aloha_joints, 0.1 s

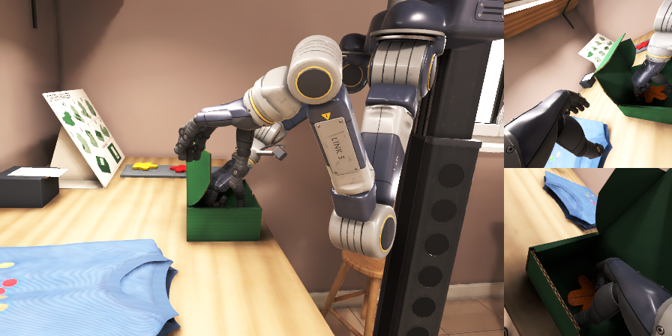R joints 9 51 -87 95 24 -70 49, 409 116 17, 0 0 -100, 79 61 0, 57, tips 15 -3 124, 15 94 126, 6 43 73, -10 40 65, -22 39 57. L joints 60 30 -11 113 66 -109 -38, 407 334 192, 26 -17 -95, -80 51 -31, 78, tips 15 0 125, 21 -93 126, 4 -93 126, -12 -94 121, -27 -93 108. Torso joints 554. Base. Camera 331 908 331, 2 -97 -23, -100 -4 7
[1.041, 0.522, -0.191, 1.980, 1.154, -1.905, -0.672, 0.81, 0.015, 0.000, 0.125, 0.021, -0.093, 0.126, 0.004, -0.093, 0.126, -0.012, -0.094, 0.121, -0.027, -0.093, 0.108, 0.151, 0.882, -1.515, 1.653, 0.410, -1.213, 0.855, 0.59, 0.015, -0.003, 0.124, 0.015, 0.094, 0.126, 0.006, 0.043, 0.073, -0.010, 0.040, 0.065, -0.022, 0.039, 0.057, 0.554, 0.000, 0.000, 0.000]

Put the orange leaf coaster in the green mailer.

[1.041, 0.522, -0.191, 1.980, 1.154, -1.905, -0.672, 0.81, 0.015, 0.000, 0.125, 0.021, -0.092, 0.126, 0.004, -0.092, 0.126, -0.012, -0.094, 0.121, -0.028, -0.095, 0.107, 0.140, 0.916, -1.473, 1.695, 0.451, -1.277, 0.848, 0.55, 0.015, -0.001, 0.125, 0.015, 0.094, 0.125, 0.006, 0.043, 0.074, -0.010, 0.040, 0.066, -0.021, 0.039, 0.059, 0.554, 0.000, 0.000, 0.000]
